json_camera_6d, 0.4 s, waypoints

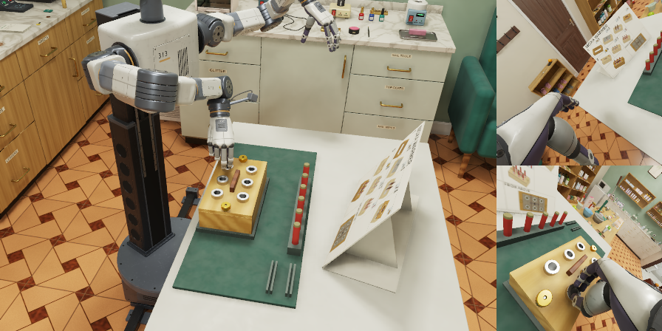R -63 -11 1450, 0 82 57, 10 57 -82, 12, tips 15 35 123, 20 63 125, 4 61 125, -10 40 66, -22 39 59. L 241 -421 1657, -1 81 58, -78 -37 50, 96, tips 15 12 123, 21 -106 124, 4 -106 125, -13 -107 122, -28 -104 102. Base. Camera 1810, 2 -81 -58
{"right": {"position": [-0.063, -0.011, 1.450], "rotation": [0.995, -0.060, 0.083, 0.102, 0.567, -0.817], "gripper": 0.012, "thumb": [0.015, 0.035, 0.123], "index": [0.020, 0.063, 0.125], "middle": [0.004, 0.061, 0.125], "ring": [-0.010, 0.040, 0.066], "little": [-0.022, 0.039, 0.059]}, "left": {"position": [0.241, -0.421, 1.657], "rotation": [-0.620, 0.448, -0.644, -0.784, -0.368, 0.499], "gripper": 0.096, "thumb": [0.015, 0.012, 0.123], "index": [0.021, -0.106, 0.124], "middle": [0.004, -0.106, 0.125], "ring": [-0.013, -0.107, 0.122], "little": [-0.028, -0.104, 0.102]}, "base": [0.000, 0.000, 0.000]}

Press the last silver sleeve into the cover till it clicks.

{"right": {"position": [-0.040, -0.010, 1.411], "rotation": [0.981, -0.096, 0.170, 0.194, 0.576, -0.794], "gripper": 0.023, "thumb": [0.015, 0.027, 0.124], "index": [0.021, 0.068, 0.126], "middle": [0.004, 0.068, 0.125], "ring": [-0.010, 0.040, 0.066], "little": [-0.021, 0.039, 0.059]}, "left": {"position": [0.244, -0.419, 1.655], "rotation": [-0.620, 0.448, -0.644, -0.784, -0.371, 0.497], "gripper": 0.096, "thumb": [0.015, 0.012, 0.123], "index": [0.021, -0.106, 0.124], "middle": [0.004, -0.106, 0.125], "ring": [-0.013, -0.107, 0.122], "little": [-0.028, -0.104, 0.102]}, "base": [0.000, 0.000, 0.000]}
